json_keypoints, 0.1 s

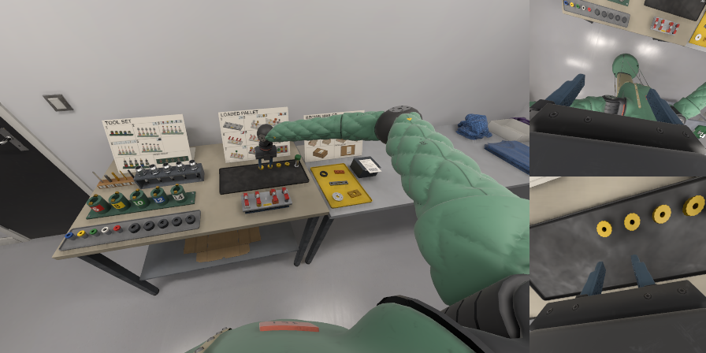R 872 -146 77, 4 1 -100, 1 -100 -1, 47. L 420 263 870, 0 0 -100, 0 -100 0, 110. Base. Head -10 45. Camera 143 -12 740, 69 -12 -71, -17 -98 0
{"right": {"points": [867.8, -146.5, 196.6, 871.7, -112.5, 76.8, 872.3, -179.1, 76.5]}, "left": {"points": [419.4, 264.0, 989.7, 419.6, 198.5, 870.0, 419.6, 328.5, 869.5]}, "base": [0.0, 0.0, 0.000], "head": [-0.175, 0.784]}

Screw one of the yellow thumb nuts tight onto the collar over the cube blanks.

{"right": {"points": [910.4, -133.8, 184.3, 911.5, -100.7, 64.3, 912.0, -167.3, 64.3]}, "left": {"points": [420.1, 264.0, 989.6, 420.2, 198.5, 869.8, 420.2, 328.5, 869.3]}}
